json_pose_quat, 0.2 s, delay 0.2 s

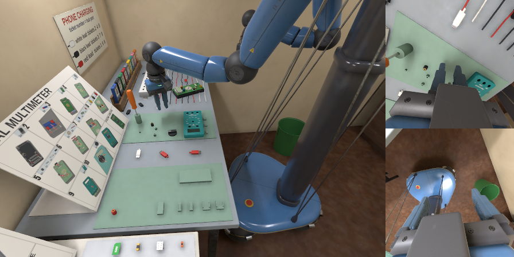R 266 -250 99, 0 0 -100, 0 -100 0, 94. L 539 169 63, 0 -1 -100, -70 -71 1, 21. Base. Camera 153 751 509, 30 -70 -65, -93 -36 -4
{"right": {"position": [0.266, -0.250, 0.099], "rotation": [0.002, 1.000, -0.001, 0.000], "gripper": 0.094}, "left": {"position": [0.539, 0.169, 0.063], "rotation": [0.004, 0.926, -0.378, 0.001], "gripper": 0.021}, "base": [0.000, 0.000, 0.000]}

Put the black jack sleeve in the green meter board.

{"right": {"position": [0.265, -0.250, 0.099]}, "left": {"position": [0.557, 0.234, 0.043], "rotation": [0.000, 0.927, -0.374, -0.001]}}
